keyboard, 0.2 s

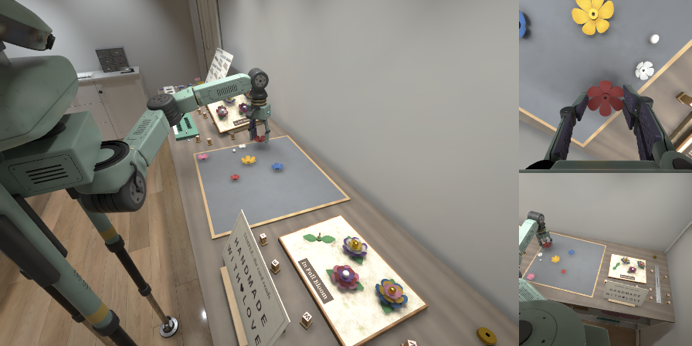R -16 484 947, 0 100 0, -86 0 51, 55. Base. Camera 1406, -2 58 81, 100 4 0

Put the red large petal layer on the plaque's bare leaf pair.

> d3 r4 s12 q1 x1
